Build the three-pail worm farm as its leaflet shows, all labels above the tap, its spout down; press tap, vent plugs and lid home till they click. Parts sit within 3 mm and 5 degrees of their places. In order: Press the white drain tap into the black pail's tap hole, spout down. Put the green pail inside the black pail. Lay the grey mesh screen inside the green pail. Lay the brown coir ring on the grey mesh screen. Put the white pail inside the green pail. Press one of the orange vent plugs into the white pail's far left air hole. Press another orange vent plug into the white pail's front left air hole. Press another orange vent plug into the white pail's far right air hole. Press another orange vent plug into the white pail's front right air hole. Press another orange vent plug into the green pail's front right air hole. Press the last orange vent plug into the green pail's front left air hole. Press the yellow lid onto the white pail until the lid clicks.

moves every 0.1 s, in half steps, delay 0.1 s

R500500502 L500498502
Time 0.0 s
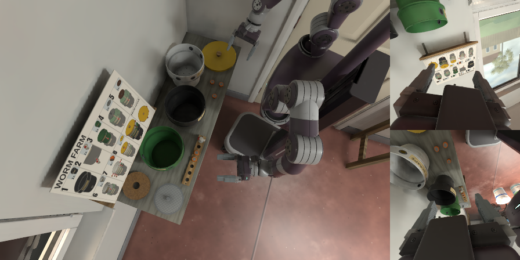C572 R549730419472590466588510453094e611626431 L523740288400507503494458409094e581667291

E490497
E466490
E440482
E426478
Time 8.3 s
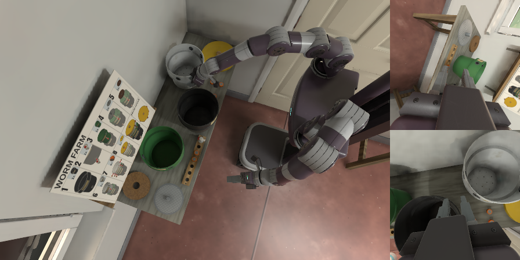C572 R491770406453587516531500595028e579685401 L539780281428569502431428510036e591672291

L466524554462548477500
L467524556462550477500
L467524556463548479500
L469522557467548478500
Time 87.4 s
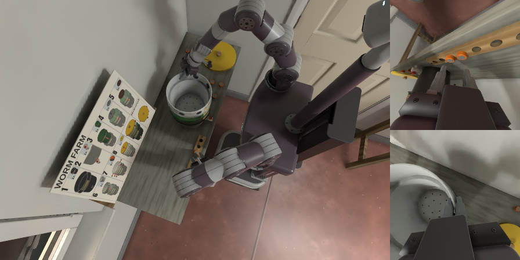C572 R479759407451587489474498597009e547652403 L501812314472577558410500457041e493703269

L503528550
L495534538500500500500
L494532519
L498528505
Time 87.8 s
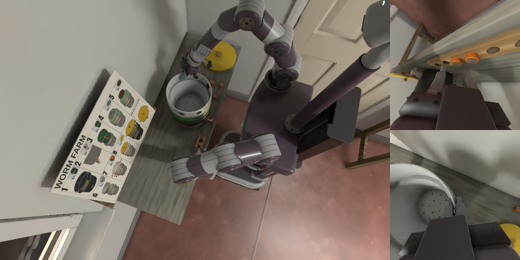C572 R479759407451587489474498597009e547652403 L501818323473577558409500458041e489710282

L502516499
hold
hold
hold
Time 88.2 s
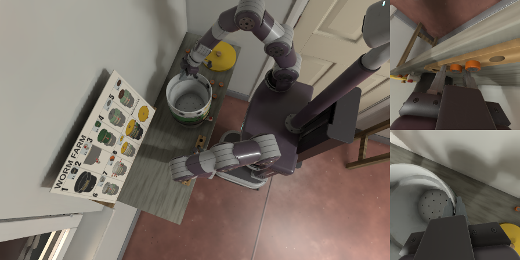C572 R479759407451587489474498597009e547652403 L500822323473577558409500458041e488715283

hold
hold
L501496504
hold
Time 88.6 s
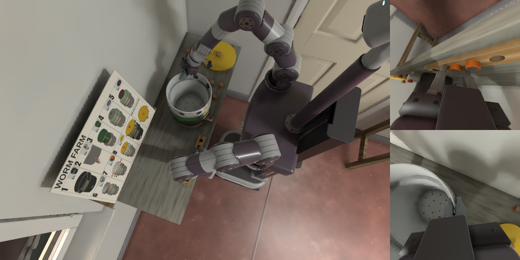C572 R479759407451587489474498597009e547652403 L500822324473577558409500458041e488714283

hold
hold
L502500499500500500460
L502500499500500500460
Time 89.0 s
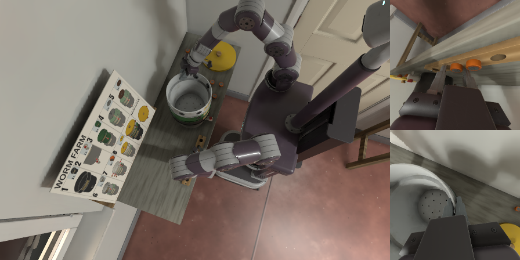C572 R479759407451587489474498597009e547652403 L500822324473577558409500458039e488714284

L503498501500500500473
hold
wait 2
L501466502499506504500
L499438504497514510500
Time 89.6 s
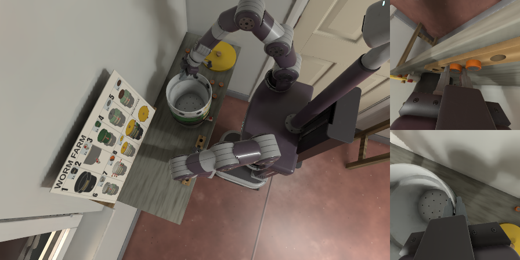C572 R479759407451587489474498597009e547652403 L500819324473577558409499459026e488711284

L495436508492534518500
L491444512488554530500
L490450512487562535500
L488452513488564536500
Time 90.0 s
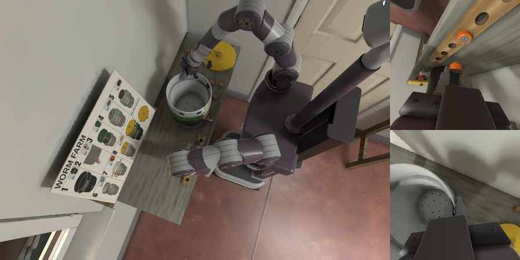C572 R479759407451587489474498597009e547652403 L498807326478577560403477494026e489696287

L488454513490562536500
L490456512491562535500
L490454512492562537500
L488452513493562539500
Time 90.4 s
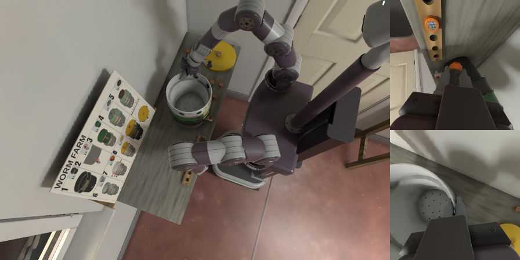C572 R479759407451587489474498597009e547652403 L495797328487577563422453541026e491684290

L490454512497562537500
L490454512497562537500
L488452513499562539500
L490454512502562540500
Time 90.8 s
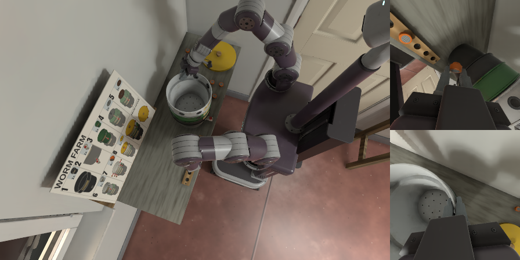C572 R479759407451587489474498597009e547652403 L492788331494576565459439568026e494676293

L490454512502560542500
L490454512502560540500
L488454513504560539500
L488454513506558540500
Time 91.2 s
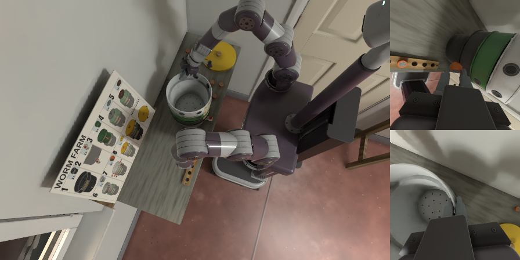C572 R479759407451587489474498597009e547652403 L489778333501574567515433573026e499667295

L490454512509558542500
L489452510511560541500
L489452510511558543500
L490454512511556543500
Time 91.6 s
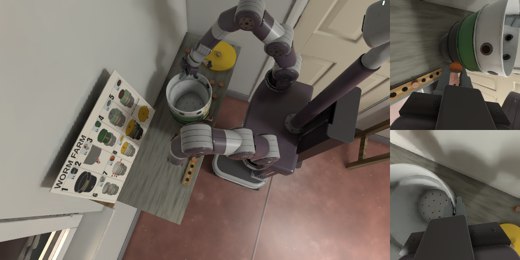C572 R479759407451587489474498597009e547652403 L485767336510571570570445546025e503660297

L490454512513556542500
L490454512516556543500
L490454512518556544500
L489452510518554543500
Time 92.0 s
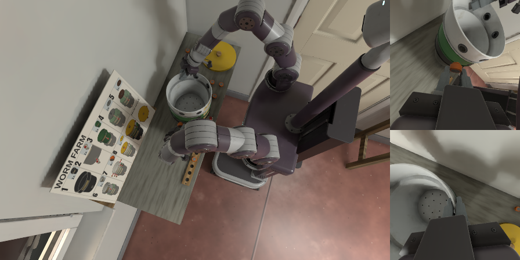C572 R479759407451587489474498597009e547652403 L483758338517568571594467509025e505657298

L489452510520552544500
L490456512519550542500
L495474508511530526500
L501490502
